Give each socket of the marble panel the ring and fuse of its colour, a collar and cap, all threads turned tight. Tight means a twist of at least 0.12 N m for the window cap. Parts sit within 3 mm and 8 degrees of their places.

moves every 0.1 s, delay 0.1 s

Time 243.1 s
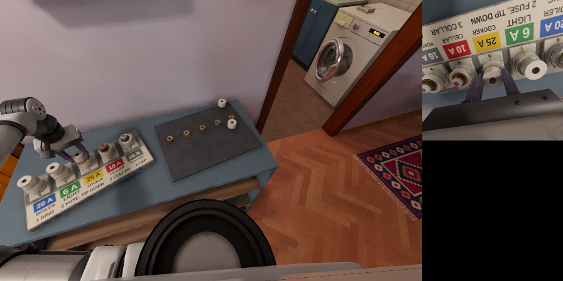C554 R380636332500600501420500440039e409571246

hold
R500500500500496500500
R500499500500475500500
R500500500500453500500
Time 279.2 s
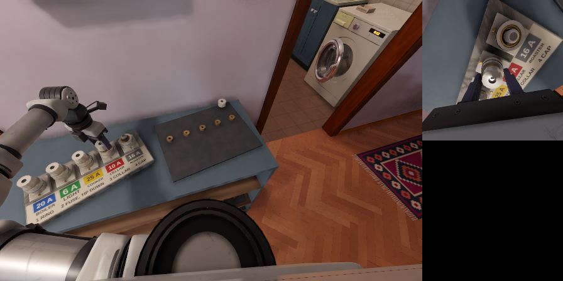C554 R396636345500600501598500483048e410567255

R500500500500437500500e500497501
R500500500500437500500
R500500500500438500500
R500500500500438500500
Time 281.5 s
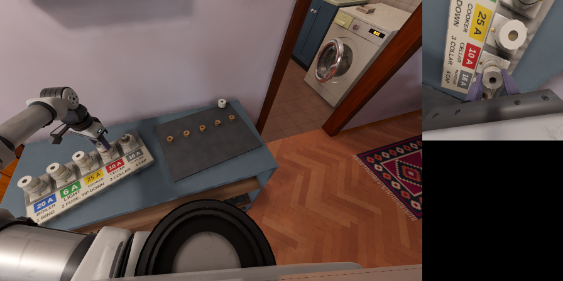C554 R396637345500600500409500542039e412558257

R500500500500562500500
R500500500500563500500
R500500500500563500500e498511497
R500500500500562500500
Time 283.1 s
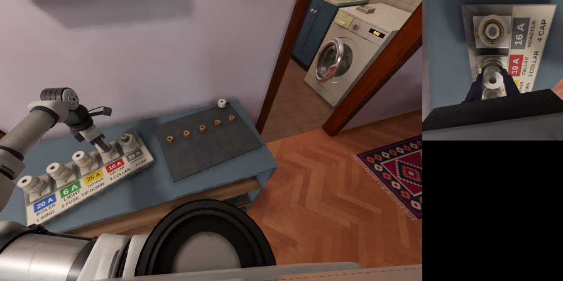C554 R396637345500600501576501435039e410568255

R500501500500563500500
R500501500500562500500
R500501500500562500500
R500501500500563500500
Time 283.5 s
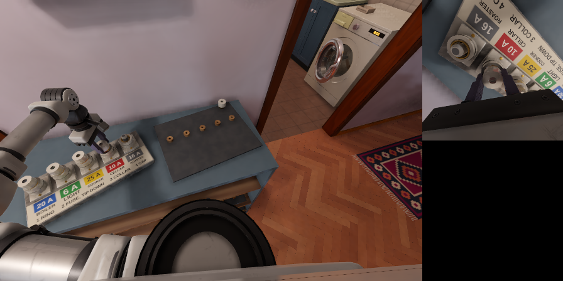C554 R396637345500600501497501400039e410570255

R500501500500563500500
R500501500500562500500
R500501500500558500510
R500501500500538500509
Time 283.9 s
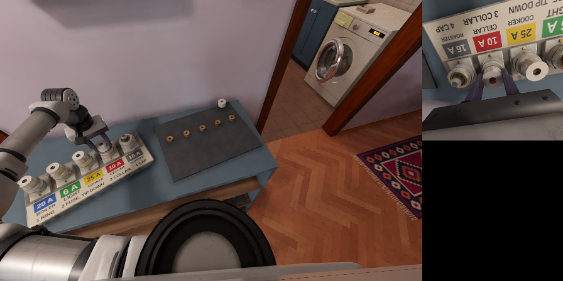C554 R396637345500600501415500447039e410571255

hold
R500501500500503500500
hold
hold
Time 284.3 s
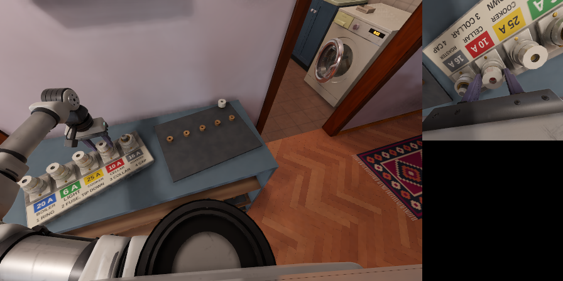C554 R396638345500600501405500469048e410571255

R500499500500496500500
R500499500500476500500
R500500500500455500500e500501499
R500500500500444500500
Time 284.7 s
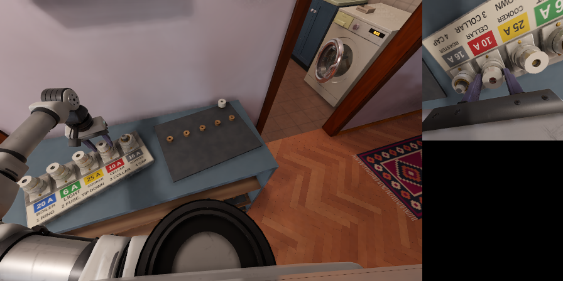C554 R396638345500600501414500449048e410571255

R500500500500441500500
R500500501500441500500
R500500500500441500500
R500500500500441500500
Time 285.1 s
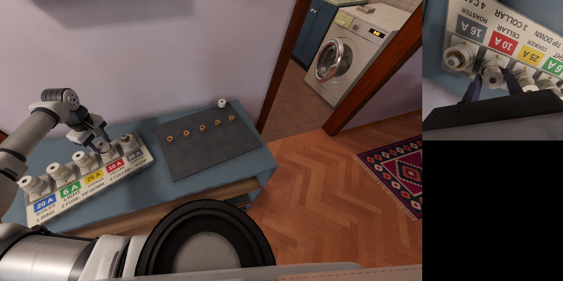C554 R396638345500600501479501402048e410571255

R500500500500441500500
R500500500500441500500
R500500500500441500500
R500500500500441500500e500499500
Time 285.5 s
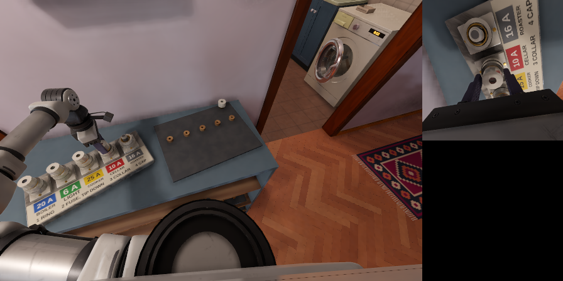C554 R396638345500600501559501419048e410569255

R500500500500441500500
R500500500500441500500
R500500500500441500500
R500500500500441500500
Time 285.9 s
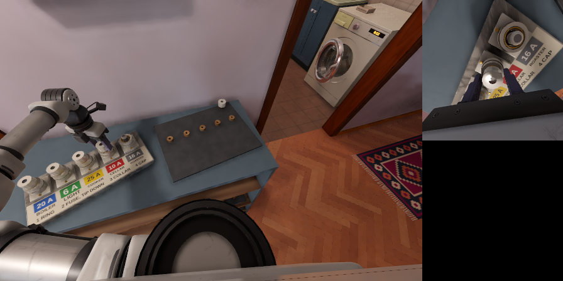C554 R396638345500600501598500479048e410568255

R500500500500441501500
R500500500500441501500
R500500500500441500500
R499500500500441500500e500499501
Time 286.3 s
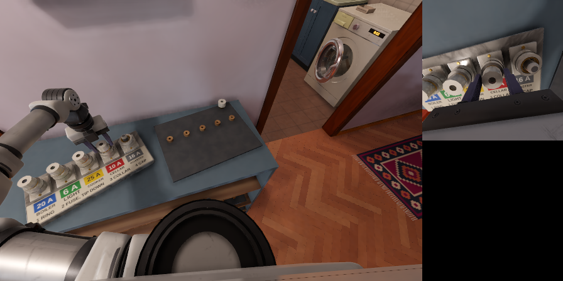C554 R396638345499600501574500567048e410566256

R500499500500445500483
R500500500500464500500
hold
R500500500
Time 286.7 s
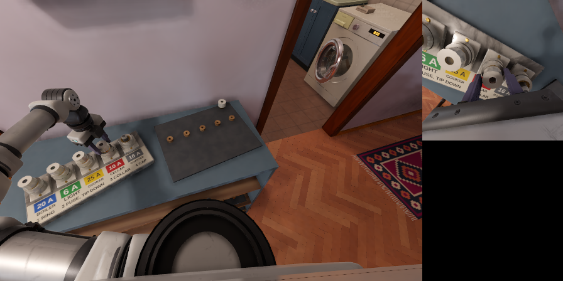C554 R396638345500600500522500597048e410565256

R500500500500500500500
hold
hold
R500500500500500500491
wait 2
R500500500500522500500
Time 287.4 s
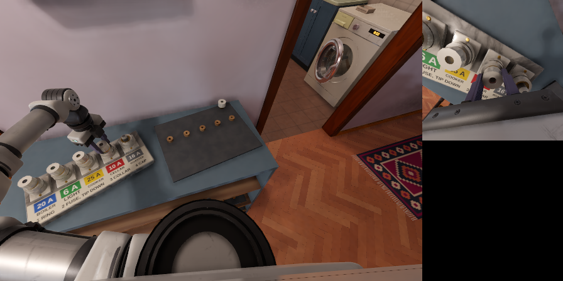C554 R396638345500600500520500598039e410565256

R500500500500543500500
R500500500500554500500
R500500500500555500500
R500500500500555500500
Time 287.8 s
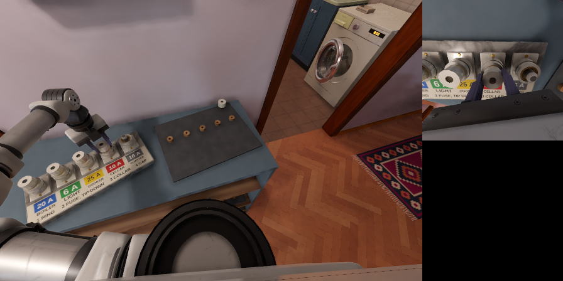C554 R396638345500600501571500571039e410566256

R500500500500555500500
R500500500500555499500
R500500500500555499500
R500500500500555500500
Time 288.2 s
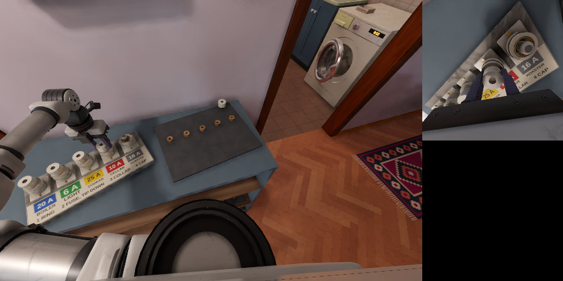C554 R396638345500600501600500500039e410568255

R500500500499555500500
R500500500499555500500
R500500500499555500500
R500500500499555500500
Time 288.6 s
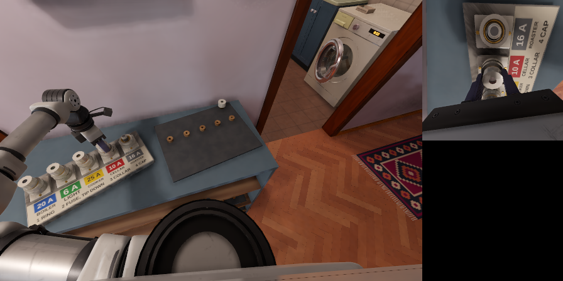C554 R396638345500600501571501430039e410569255

R500500500499554500500
R500500500499552500500
R500500500499549500500
R500500500499542500500
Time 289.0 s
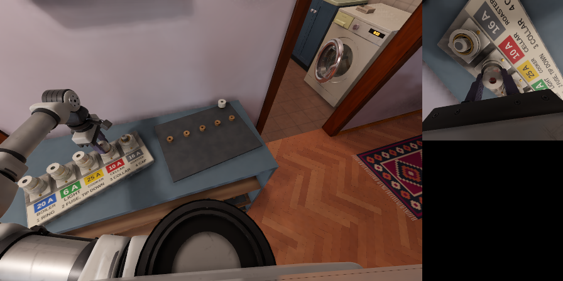C554 R396638345500600501504501400039e410570255

R500500500499534500500
R500500500499525500500
R500500500499519500500
R500500500499513500500
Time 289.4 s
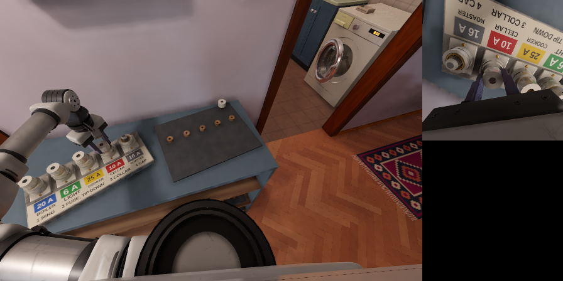C554 R396638345500600501461501408039e410571255

R500500500499509500500
R500500500499505500500
R500500500499503500500
hold
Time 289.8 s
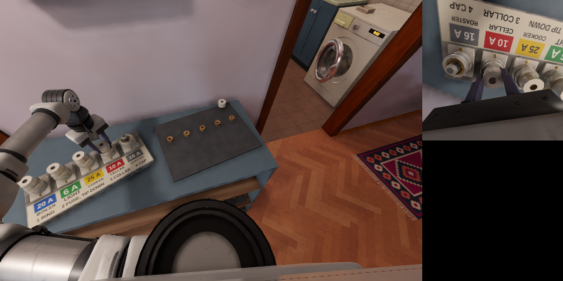C554 R396638345500600501451501413039e410571255

hold
R500500500499502500500
hold
hold
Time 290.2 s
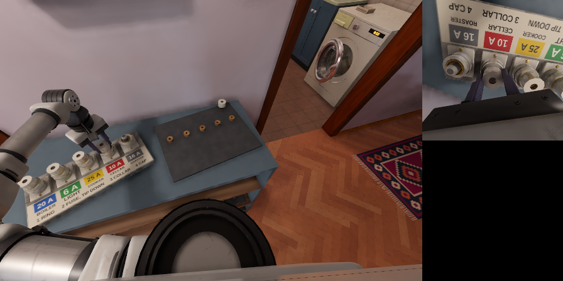C554 R396638345500600501449501414039e410571255

R500500500499501500500
R500500500499502500500
hold
R500500500500502500500
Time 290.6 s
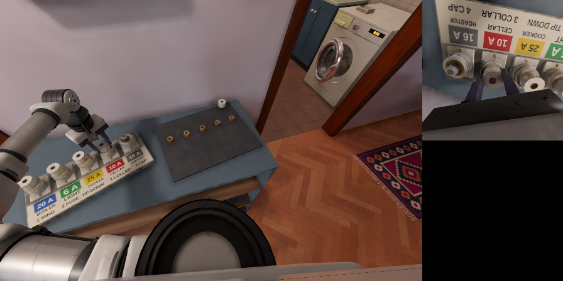C554 R396638345500600501448501415039e410571255

hold
hold
R500500500500502500500
hold
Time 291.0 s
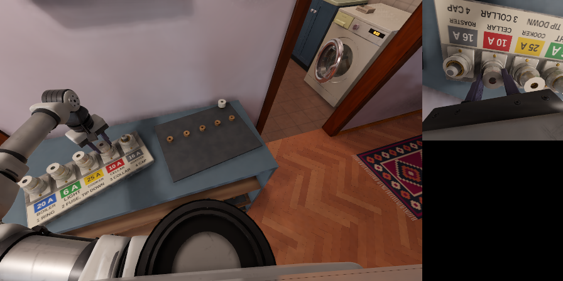C554 R396638345500600501447501415039e410571255

hold
R500500500499502500500
hold
R500500500500503500500
R500500500500500500500
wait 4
R500500500500500500513
hold
hold
hold
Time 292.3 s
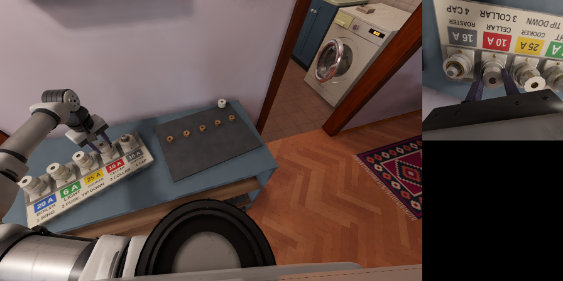C554 R396638345500600501446501416039e410571255

hold
hold
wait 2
R500492500
R501483501
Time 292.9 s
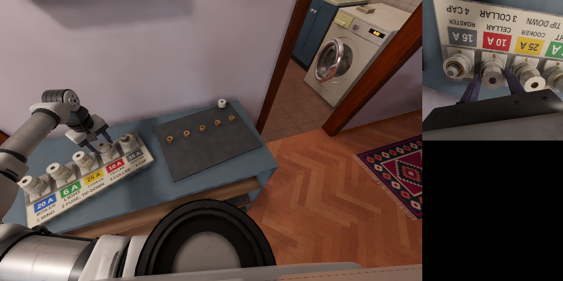C554 R396638345500600501446501416052e410571255

R508473505500501500500
R518469512500502500500
R532475521500504500500
R542486527500505500500
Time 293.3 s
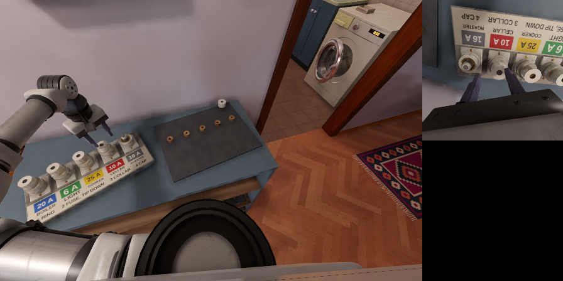C554 R401627348500600501444501417052e410566256

R548496530500506500500
R549499530500507500500
R549500531500508500500
R548500531500508500500
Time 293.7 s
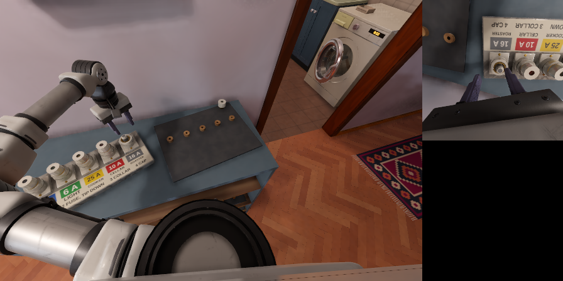C554 R421625360500600501437501423052e412564267

R548501531500508500500
R548500530500508500500
R548500530500508500500
R548500530500508500500
